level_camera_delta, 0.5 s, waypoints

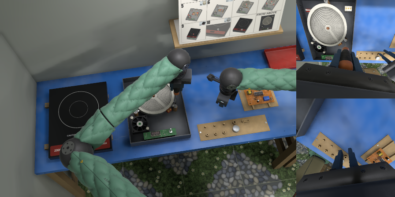R 277 1298 647, 0 100 0, 44 0 90, 17. L 66 1191 668, 0 100 0, 100 0 -6, 29. Base. Camera 1415, -4 89 46, 100 5 0

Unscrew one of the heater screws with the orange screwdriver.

R500500500 L502499499500614500471 B500500500
